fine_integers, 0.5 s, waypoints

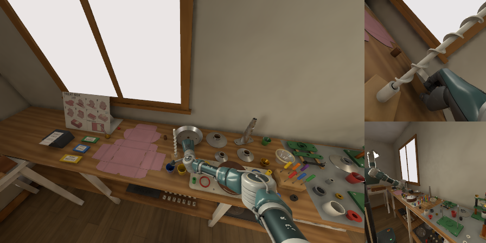R 662 114 29, 58 3 -82, 75 38 54, 0, tips 17 42 122, 21 55 125, 4 51 124, -13 49 122, -27 51 109. Base. Camera 137 18 727, 73 18 -66, 23 -97 0
66181,11392,2942,14367,21695,4929,0,1710,4160,12249,2144,5519,12537,359,5071,12387,-1257,4888,12213,-2723,5102,10918,0,0,0

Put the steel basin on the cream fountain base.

65437,10668,9052,12570,18964,7030,0,2072,8249,9457,1873,2688,10911,519,3968,11704,-1162,4425,11904,-2631,4794,10820,2,-6,-1
